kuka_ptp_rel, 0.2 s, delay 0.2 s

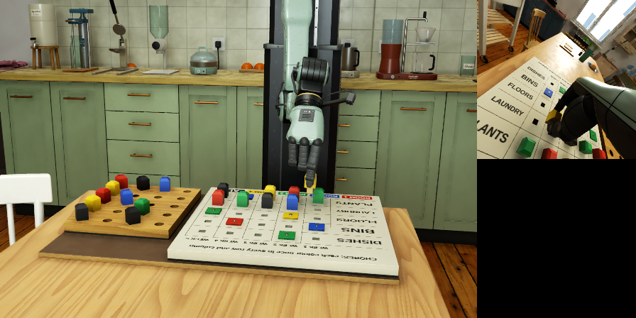R joints -15 1 118 -9 -83 12, 555 114 112, 1 -1 -100, 100 2 1, 10, tips 19 36 148, 21 74 150, 9 54 76, -13 51 67. Torso joints 648. Camera 1775 248 463, -94 -23 -25, -24 97 1

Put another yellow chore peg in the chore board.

PTP_REL {A1 -0.06, A2 -0.40, A3 -1.00, A4 -0.09, A5 1.37, A6 0.24}
GRIP(0.0)
